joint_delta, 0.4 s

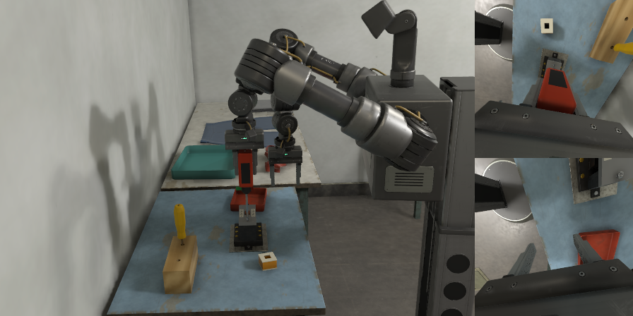R joints 118 15 -126 132 -52 4 -79, 386 -145 134, 0 0 -100, 99 16 0, 74. L joints 122 9 -109 103 -69 27 103, 485 63 252, 1 0 -100, 99 16 1, 42. Torso joints 715. Base. Camera 258 1355 749, 18 -93 -33, -98 -17 -5

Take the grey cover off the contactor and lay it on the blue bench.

R487440523395495555481500 L515541467454485528404490 B500500500
